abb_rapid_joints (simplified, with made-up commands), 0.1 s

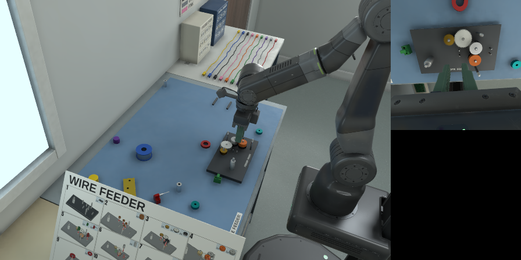R joints -9 17 110 0 52 7, 402 -14 963, 1 0 -100, 4 -100 1, 21. Torso joints 440. Base. Camera 253 843 1688, 26 -72 -64, -92 -39 7
MoveAbsJ [-9.0,17.3,110.5,-0.4,52.0,7.0], v10, fine, tool0;
g_MoveTo 20.9;
Set_torso [440.4];
Set_base [0.0,0.0,0.0];

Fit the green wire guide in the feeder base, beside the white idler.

MoveAbsJ [-18.5,18.6,108.0,0.1,53.5,13.7], v400, fine, tool0;
Set_base [0.1,-0.1,0.0];
